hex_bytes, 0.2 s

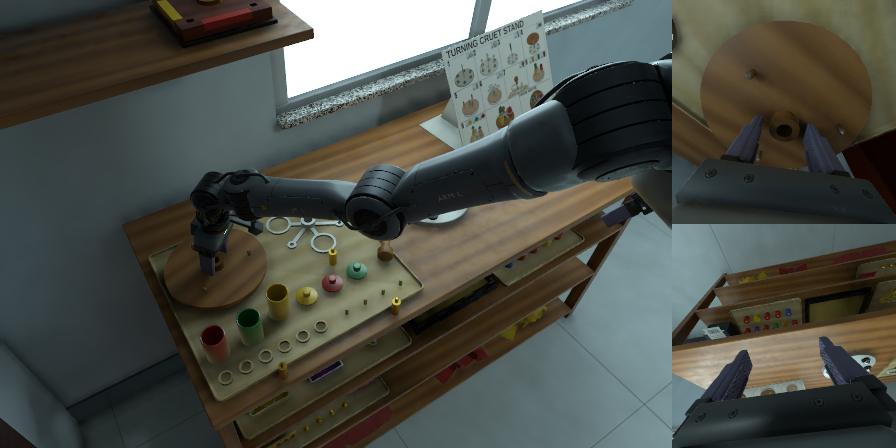R 631 779 767, -23 91 36, -84 0 -54, 94. L -273 870 708, -17 98 4, -26 -1 -97, 58. Base. Camera 923, 0 73 68, 100 0 0

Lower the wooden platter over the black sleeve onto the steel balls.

8008008008008008000008157FF852800800800CED800800800
